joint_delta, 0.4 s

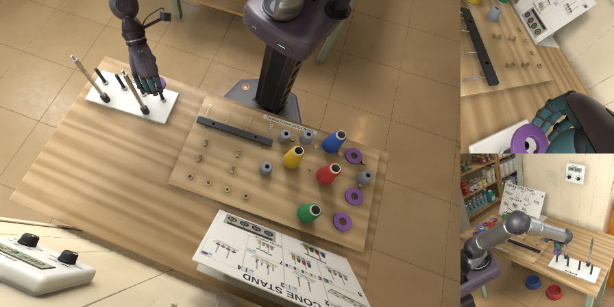R joints 61 50 43 92 9 46 -95, 524 -146 125, 1 1 -100, 52 85 2, 50, tips 15 10 125, 21 76 126, 4 75 125, -12 68 122, -28 71 109. Torso joints 754. Base. Camera 764 361 871, -27 -20 -94, -65 76 2

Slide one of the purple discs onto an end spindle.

R488536487497490475492485t501516499i500490499m500494499r500500500l500500500 B500500500
